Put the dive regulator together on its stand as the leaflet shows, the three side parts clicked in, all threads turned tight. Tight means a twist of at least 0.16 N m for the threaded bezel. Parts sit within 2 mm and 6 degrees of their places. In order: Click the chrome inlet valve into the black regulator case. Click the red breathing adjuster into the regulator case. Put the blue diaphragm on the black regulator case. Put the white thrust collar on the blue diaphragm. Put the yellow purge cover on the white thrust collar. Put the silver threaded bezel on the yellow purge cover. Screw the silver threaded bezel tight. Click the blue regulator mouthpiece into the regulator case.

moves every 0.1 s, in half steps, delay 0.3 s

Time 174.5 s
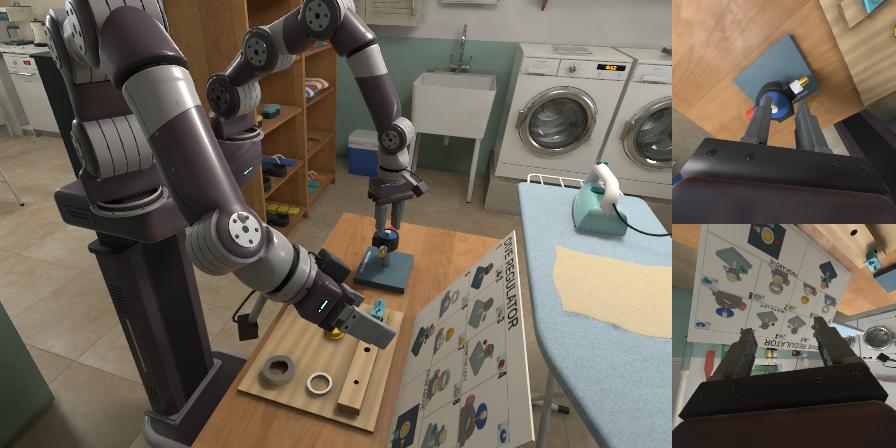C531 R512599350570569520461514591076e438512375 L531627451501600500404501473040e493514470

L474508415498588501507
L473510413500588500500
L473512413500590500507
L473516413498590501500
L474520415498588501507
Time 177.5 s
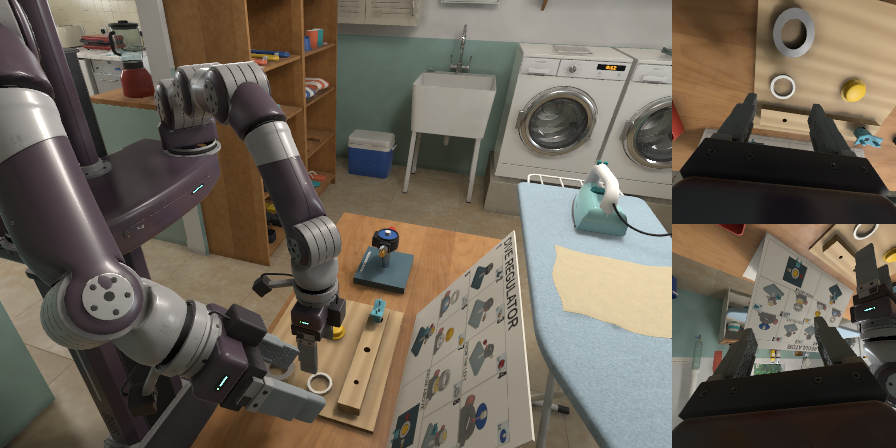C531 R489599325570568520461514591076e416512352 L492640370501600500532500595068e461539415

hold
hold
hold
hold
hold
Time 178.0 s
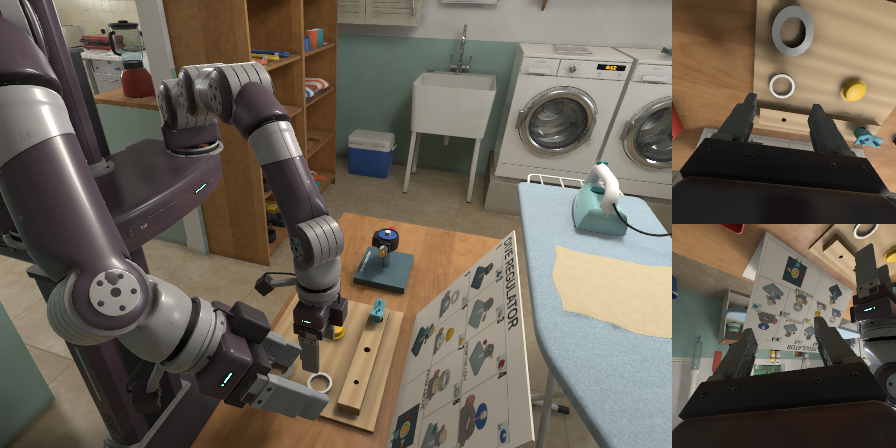C531 R490599325570568520461514591076e416512352 L493640371501600499532500595068e460540415

hold
L498520501
L500540500
L501544502
L502532503500498500500
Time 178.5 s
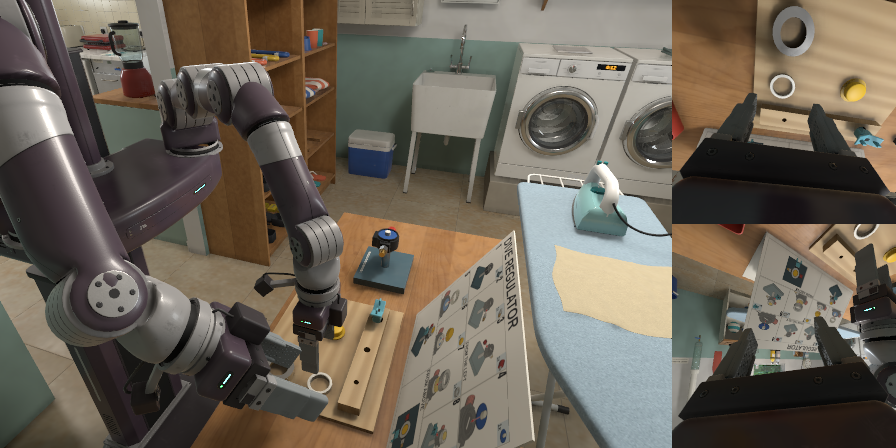C531 R490599326570569520461514591076e416512352 L493640371501600499532500595068e461541415

L499520503
L499510503500500500500
L498502501
hold
hold
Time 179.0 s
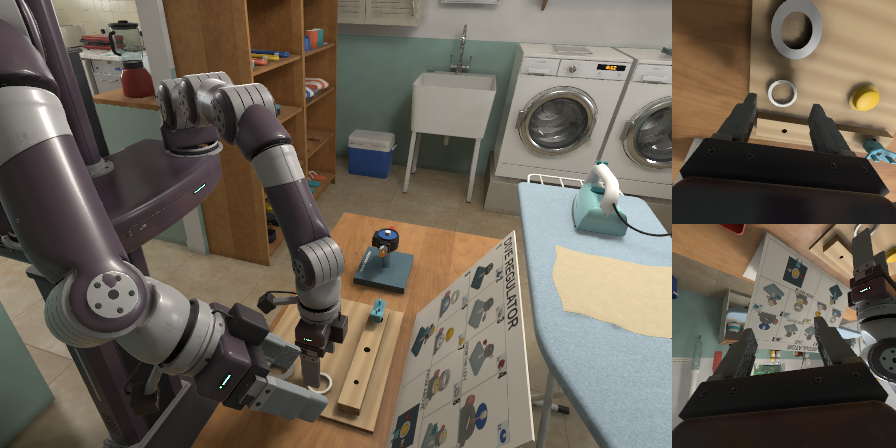C531 R490599326570569520461514591076e416512352 L494650371501600500531500595068e462548414

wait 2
L499520503499500498492
L498540501
L497546502
L498538501
L499526503
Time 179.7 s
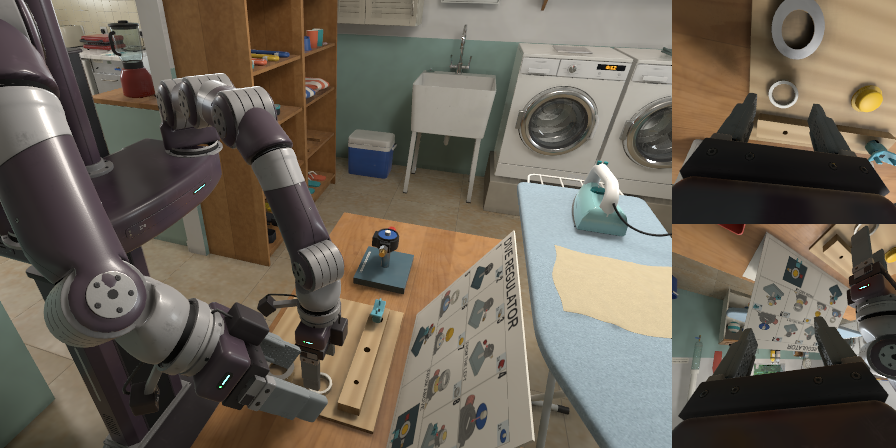C531 R490599326570568520461514591076e416512352 L494653371501600500532500595060e462552413

L499514503
hold
L498500501
hold
hold
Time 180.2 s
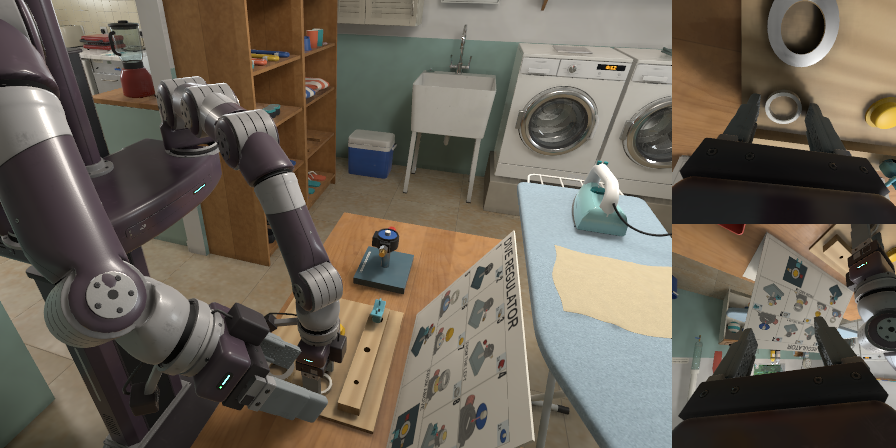C531 R490599326570569520461514591076e416512352 L494661370501600500532500595060e462558413

hold
L499498503500500500460
L499498503500500500460
L499498503500500500460
L499498503500500500490
L499498503500500500490
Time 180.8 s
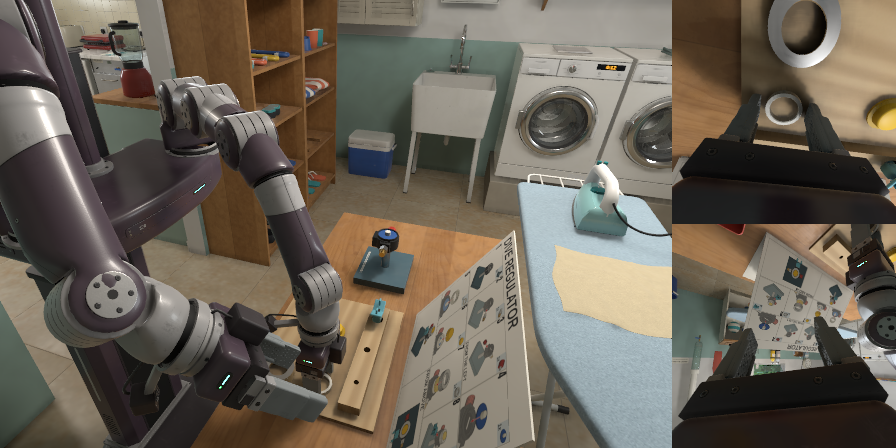C531 R490599326570568520461514591076e416512352 L494661370501600500532500595045e462558413

L499498503498500501490
hold
hold
hold
hold
hold
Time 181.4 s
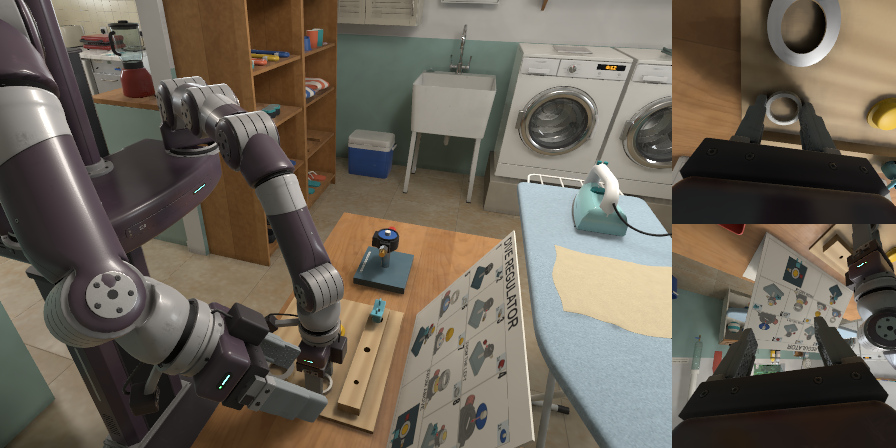C531 R490599326570568520461514591076e416512352 L494661370501600499532500595045e462558413

L497488502
L499476505500498500500
L508448525500490500500
L519424550500482500500
L530414576500474500500
L537422595503470501500
L541432606503472501500
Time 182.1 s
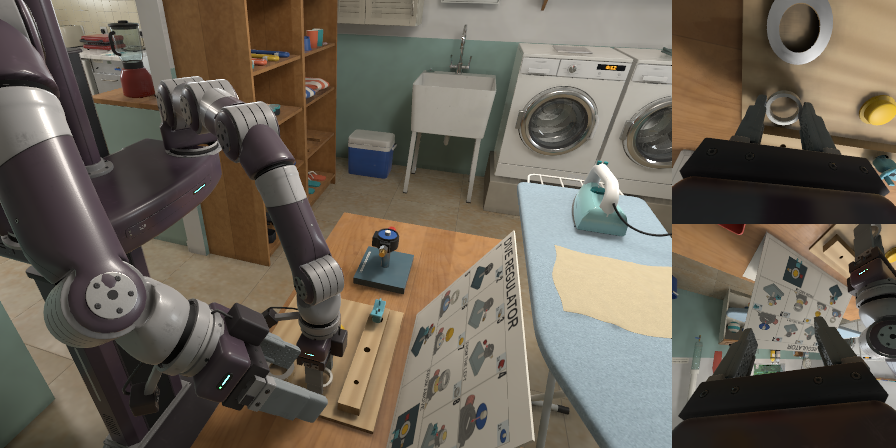C531 R490599325570568520461514591076e416512352 L495654373501600499527501596045e464547416

L544440611503472501500
L546448615503472501500
L547452616501472502500
L547456616501472502500
L547460619502472499500
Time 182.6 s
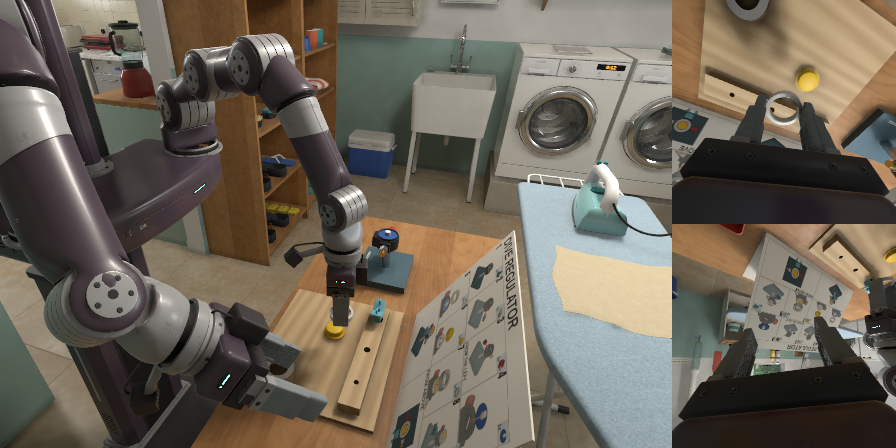C531 R490599326570568520461514591076e416512352 L506636399501600499502501600045e470526432

L548464621502472499500
L549468620502470499500
L551476621503470501500
L551486621503470501500
L546498610502470499500
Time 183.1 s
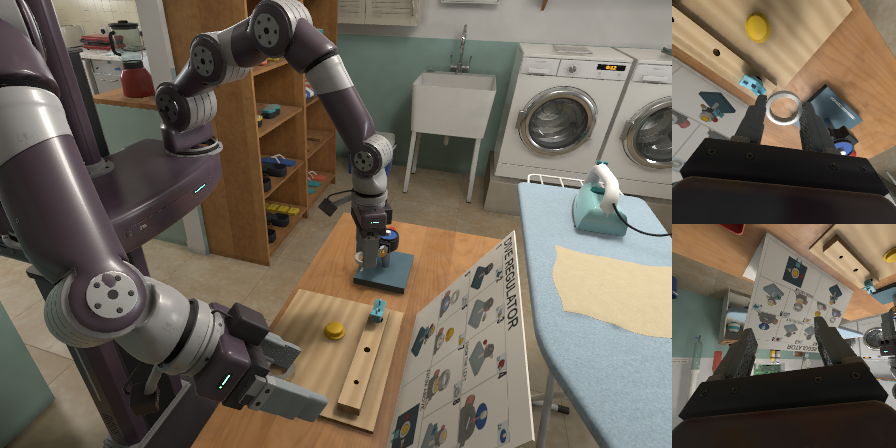C531 R490599326570568520461514591076e416512352 L520625429501600499476501597045e476517452

L538510594502472499500
L526522566502480499500
L514526538502488499500
L506522517
L501514506500498500500
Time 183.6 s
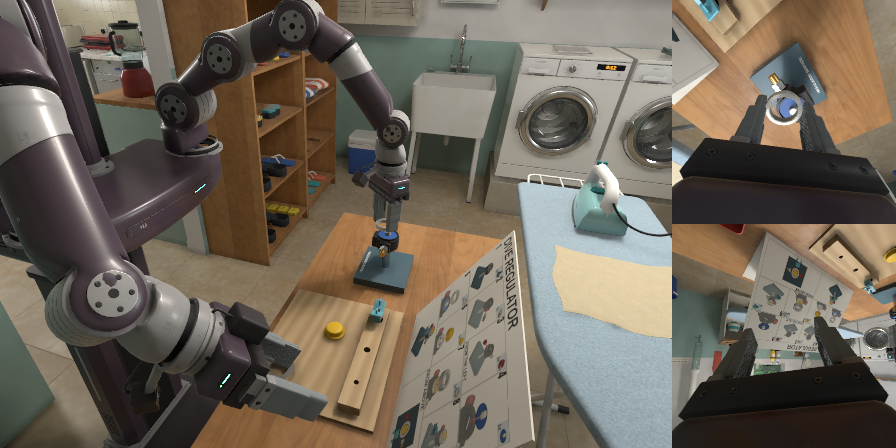C531 R490599326570569520461514591076e416512352 L532624457501600500452501588045e483520466

hold
hold
hold
hold
hold
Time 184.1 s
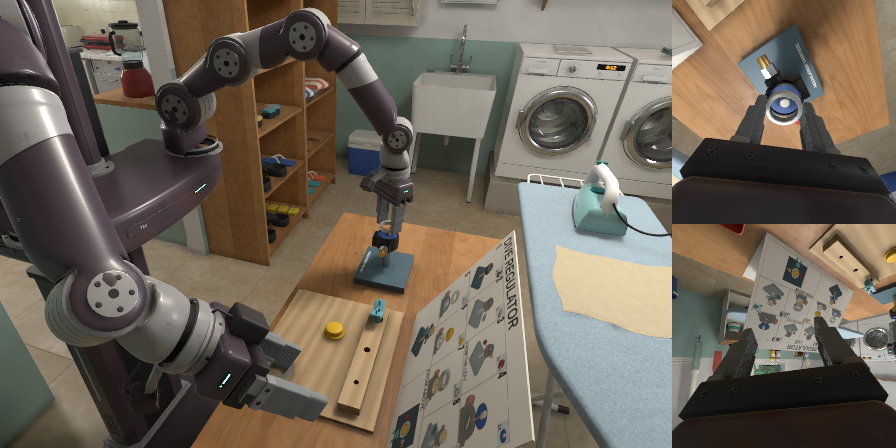C531 R490599326570569520461514591076e416512352 L534629460501600500448500586045e484523467

hold
hold
L497498499
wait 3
L498504504503498493500
L499510505505498490500
L500514504507500489500
L499514503506500491500
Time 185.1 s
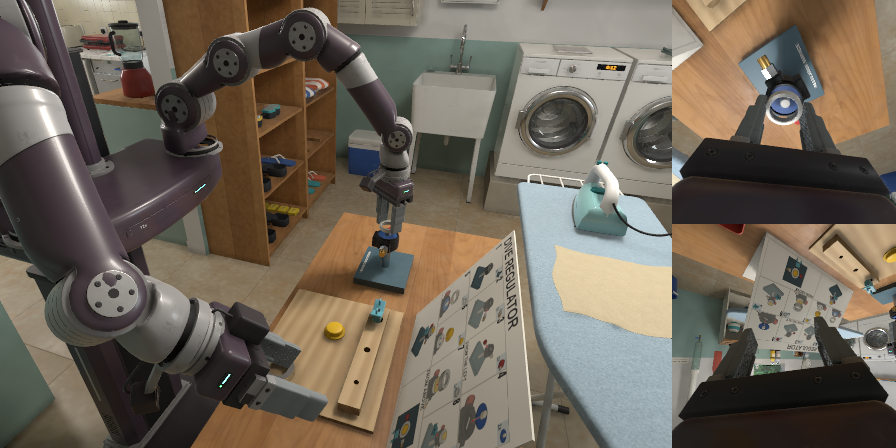C531 R490599326570569520461514591076e416512352 L534629460502600501448500585045e484522467

L497510499
L496504498
hold
L496500500497500502500
L497502502495500508500
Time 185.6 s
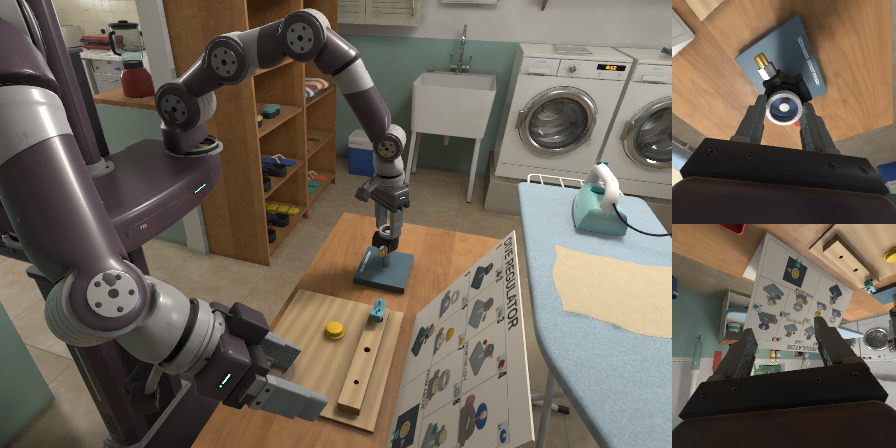C531 R490599326570569520461514591076e416512352 L534633460508600505448500585045e484523465

L497504502495500510500
L501504502494500509500
hold
L498502501497500502500
hold
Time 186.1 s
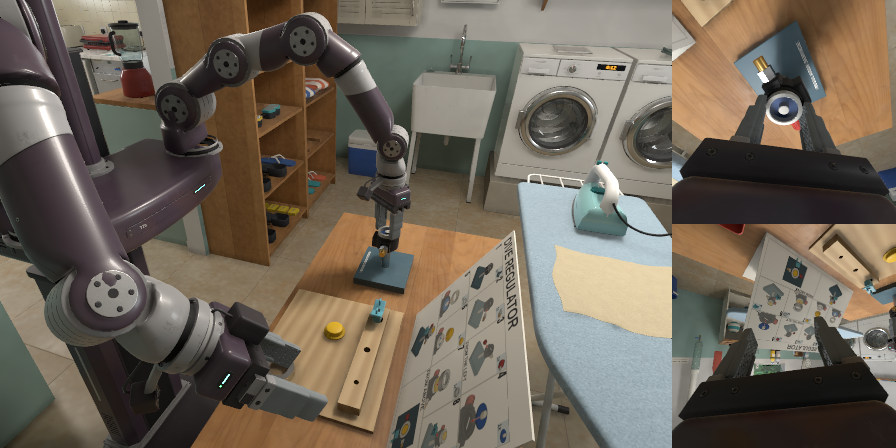C531 R490599326570569520461514591076e416512352 L534634460502600501448500585045e486525467

L498498501500500500500
hold
hold
L498498501500500500515
hold
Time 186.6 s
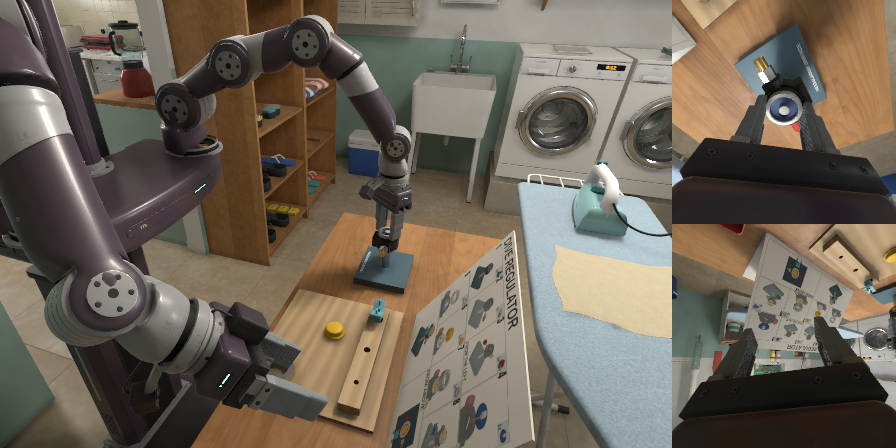C531 R490599326570569520461514591076e416512352 L534634460501600500448501585045e486526467

hold
hold
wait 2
L497486502
L495472499500502500500
L483464475500510500500
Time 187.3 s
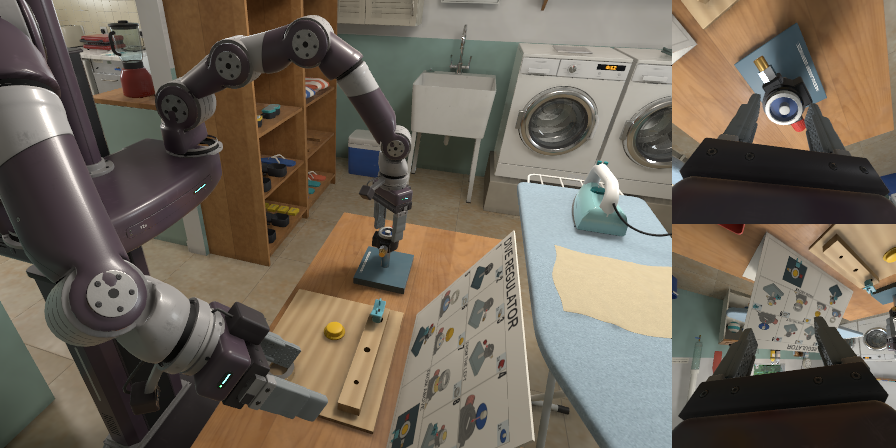C531 R490599326570569520461514591076e416512352 L534634460501600500448500585060e486526467

L470464450500518500500
L459476429500522500500
L452492417500522500500
L448502415500520500500
L449508416498520501500
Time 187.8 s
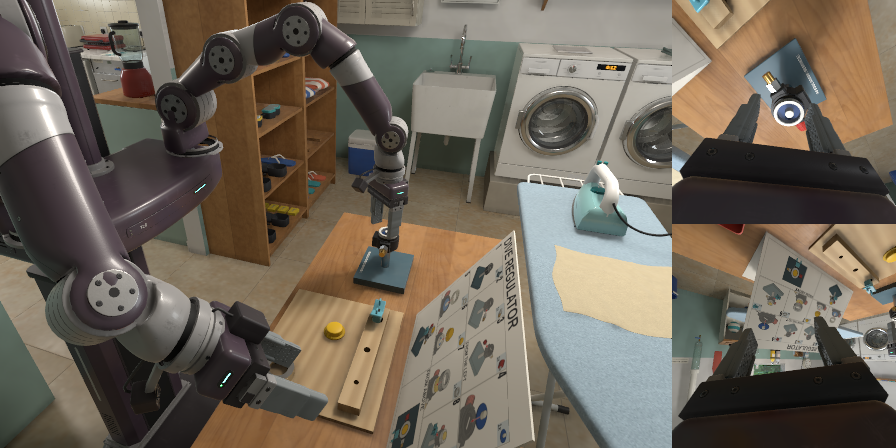C531 R490599326570569520461514591076e416512352 L528627451502600500457501590060e481519462

L449514416498520501500
L449520416498520501500
L449524416498520501500
L452530417498520501500
L452536421500520500500
